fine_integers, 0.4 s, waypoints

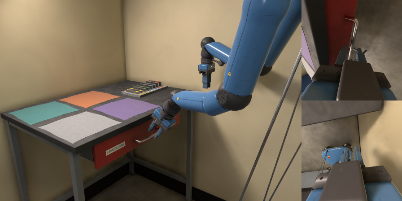R 523 -358 872, 0 0 -100, 0 -100 0, 18. L 577 46 727, 57 0 -82, -82 1 -57, 32. Base. Camera -91 890 1210, 60 -74 -29, -78 -62 -3
52308,-35809,87181,31404,62,-27,1759,57722,4566,72691,-18681,18801,-5900,3236,0,0,0

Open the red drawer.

52317,-35816,87142,31395,68,21,1759,59229,4537,70575,-18745,18719,-5892,3236,-18,6,0
